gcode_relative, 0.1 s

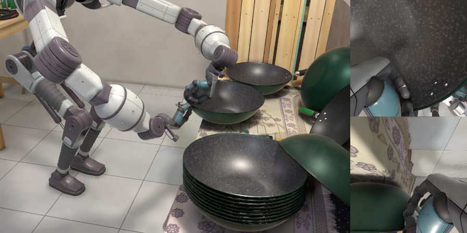R 711 -46 638, 36 81 47, -28 57 -77, 0, tips 25 47 133, 30 69 136, 9 56 78. L 664 30 646, -83 -38 -40, -21 -46 86, 0, tips 24 -43 133, 27 -73 136, 9 -54 93. Base. Camera 1251 -1411 1347, -36 81 -46, 91 42 2

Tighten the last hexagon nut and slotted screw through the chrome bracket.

T1 G91 G1 X0.1 Y-0.1 Z1.0 A0.6 B0.4 C0.3 S0.3
T2 G91 G1 X0.0 Y0.0 Z0.0 A0.0 B0.0 C0.0 S0.3
